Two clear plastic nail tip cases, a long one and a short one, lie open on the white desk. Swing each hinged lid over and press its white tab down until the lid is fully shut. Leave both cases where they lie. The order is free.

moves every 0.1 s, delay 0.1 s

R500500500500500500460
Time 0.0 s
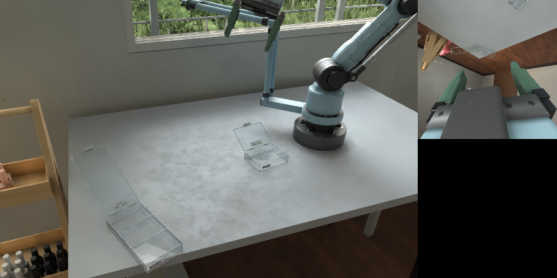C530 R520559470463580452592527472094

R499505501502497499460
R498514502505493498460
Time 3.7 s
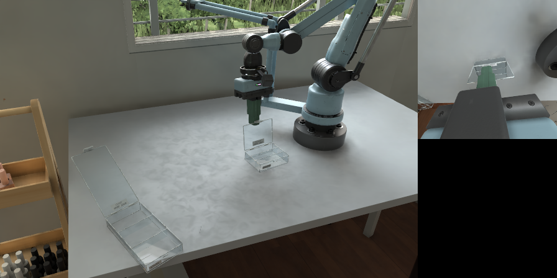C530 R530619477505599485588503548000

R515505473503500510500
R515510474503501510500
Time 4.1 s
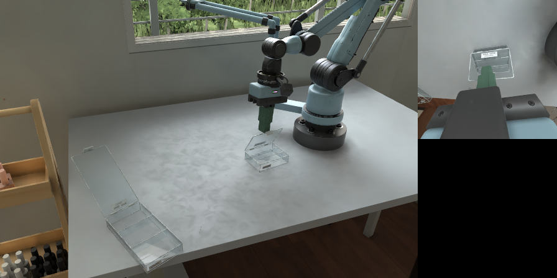C530 R536620467493599488587512547000

R513518476496500505500
R512520480496500503500
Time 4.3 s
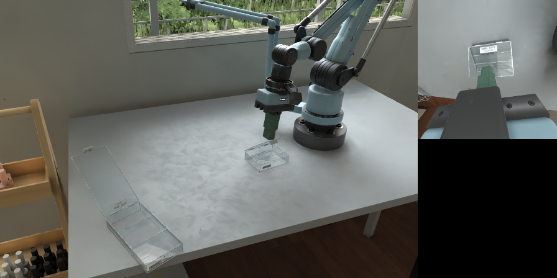C530 R538623462487599488587517547000

R509519485497500502500
R506517490
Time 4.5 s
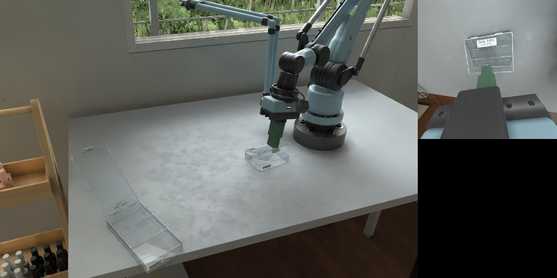C530 R540627458485598486586520546000

R503513495
R501509498
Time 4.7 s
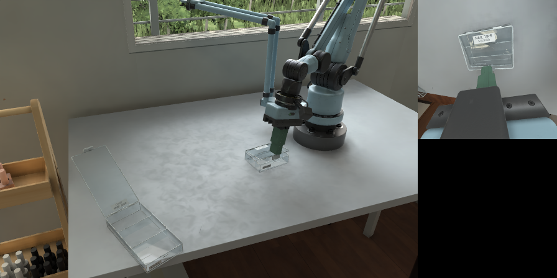C530 R542630456484597484586522546000

R500506500
R500504500
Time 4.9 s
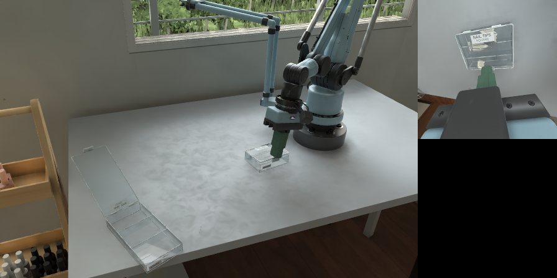C530 R542632455484597484586522546000

R500503500
R500503500
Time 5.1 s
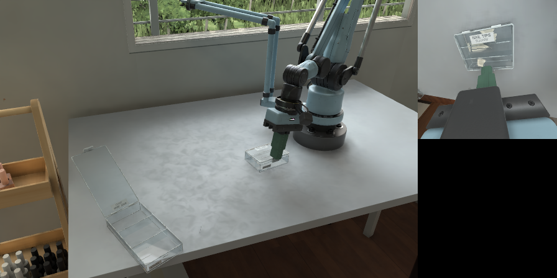C530 R542633455484597484586522546000

R500503500
R500504500
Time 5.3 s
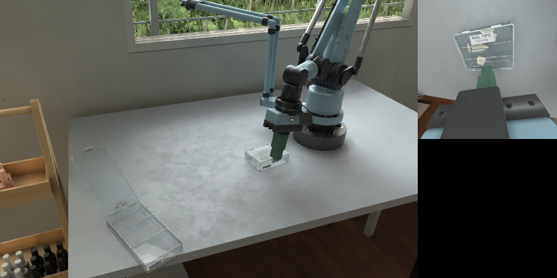C530 R542633455484597484586521546000

hold
R500503500
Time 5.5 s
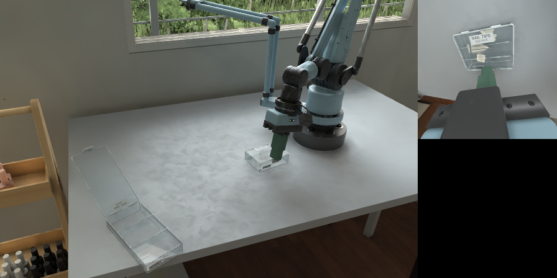C530 R542634455484597484586521546000

R500504500
hold
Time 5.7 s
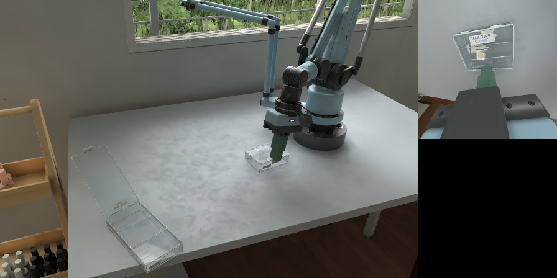C530 R542634455484597484586521546000

hold
hold
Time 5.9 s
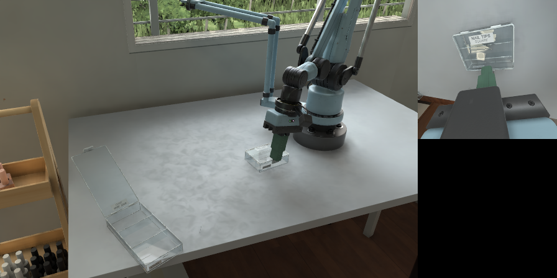C530 R542634455484598484586521546000

R495495500
R489486499500499501500
R476478497501495503500
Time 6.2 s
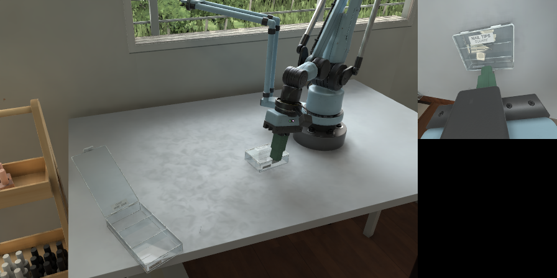C530 R542634455484598484586521546000

R464474496501490505500
R453475495502486507500
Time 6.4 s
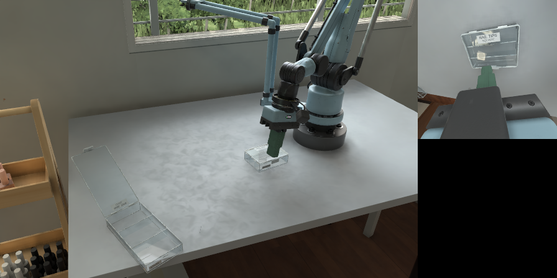C530 R538630455483597484585522548000

R446477495501484508500
R444480494501482508500
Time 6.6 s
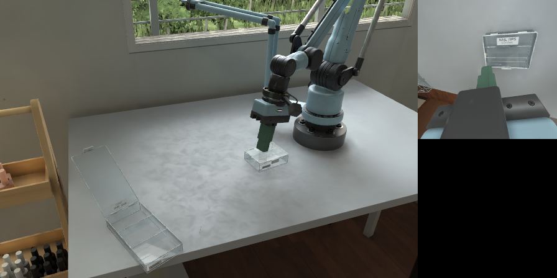C530 R530625454481597484580525555000

R442481494501481509500
R441483494502480510500
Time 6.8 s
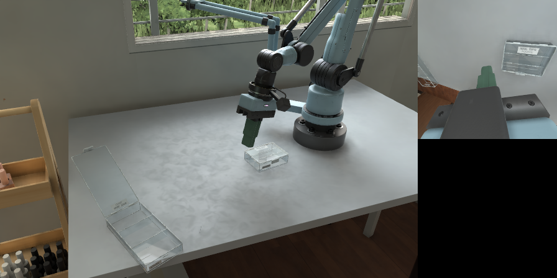C530 R519621453478596482572528563000

R441485494502479510500
R441486494502478510500
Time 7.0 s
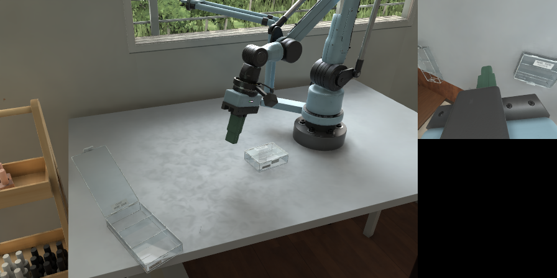C530 R508618452475595480562531572000

R441487493501478511500
R441488494502477511500
